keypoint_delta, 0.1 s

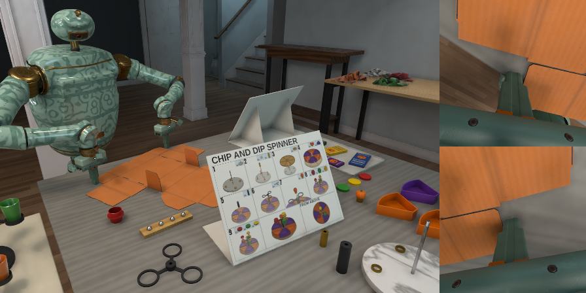R -503 605 1084, 0 100 1, -53 1 -85, 0. L -274 605 1446, 1 100 0, -52 0 -85, 0. Base. Camera 617, 0 39 92, 100 1 0

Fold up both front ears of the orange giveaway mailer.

R503501504501501501501501501 L497500495499501499499501499 B500500500
